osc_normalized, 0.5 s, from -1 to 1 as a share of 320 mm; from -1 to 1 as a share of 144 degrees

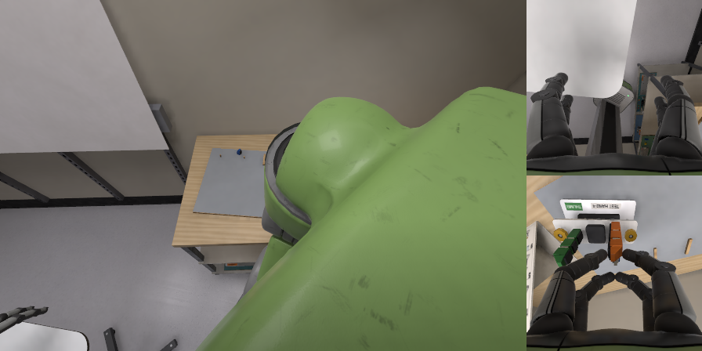R 133 -559 212, 5 -26 -97, 98 20 0, 20, tips 19 -17 147, 18 19 147, -18 8 143, -18 -7 143. L 515 322 202, 0 0 -100, 52 -85 0, 126, tips 18 74 147, 18 -74 147, -18 -74 147, -18 74 147. Base. Head -56 55. Camera 73 -61 802, 32 -47 -82, -83 -56 0

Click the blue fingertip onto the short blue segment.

[0.247, -0.081, -0.008, -0.014, -0.001, -0.002, 0.18, -0.003, -0.051, 0.000, 0.000, 0.044, -0.001, 0.000, 0.070, 0.010, 0.000, -0.077, 0.010, -0.001, 0.001, 0.000, 0.000, 0.000, 0.000, -1.00, 0.000, 0.000, 0.000, 0.000, 0.000, 0.000, 0.000, 0.000, 0.000, 0.000, 0.000, 0.000, 0.000, 0.000, 0.000, 0.000, 0.000]
